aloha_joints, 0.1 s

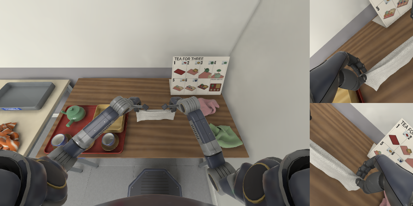R joints 33 15 -52 98 6 -71 16, 497 -111 141, -2 6 -100, 99 12 -1, 3, tips 17 40 123, 23 59 125, 8 58 125, -10 43 56, -22 42 51. L joints 50 35 -87 98 16 -66 39, 496 107 142, -1 -7 -100, -99 12 0, 2, tips 17 -42 122, 24 -59 125, 5 -59 124, -10 -43 56, -22 -42 51. Torso joints 715. Base. Head 0 54. Camera 106 0 766, 58 0 -82, 0 -100 0
[0.878, 0.613, -1.523, 1.715, 0.279, -1.160, 0.688, 0.02, 0.017, -0.042, 0.122, 0.024, -0.059, 0.125, 0.005, -0.059, 0.124, -0.010, -0.043, 0.056, -0.022, -0.042, 0.051, 0.580, 0.267, -0.912, 1.707, 0.106, -1.237, 0.283, 0.03, 0.017, 0.040, 0.123, 0.023, 0.059, 0.125, 0.008, 0.058, 0.125, -0.010, 0.043, 0.056, -0.022, 0.042, 0.051, 0.715, 0.000, 0.000, 0.000, -0.002, 0.951]

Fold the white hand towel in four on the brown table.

[0.812, 0.653, -1.464, 1.666, 0.315, -1.152, 0.687, 0.00, 0.018, -0.063, 0.112, 0.022, -0.048, 0.121, 0.005, -0.047, 0.119, -0.011, -0.043, 0.056, -0.021, -0.042, 0.051, 0.567, 0.346, -0.929, 1.662, 0.150, -1.235, 0.322, 0.00, 0.018, 0.064, 0.112, 0.021, 0.046, 0.120, 0.006, 0.045, 0.119, -0.010, 0.044, 0.055, -0.021, 0.041, 0.052, 0.714, 0.000, 0.000, 0.000, -0.002, 0.951]
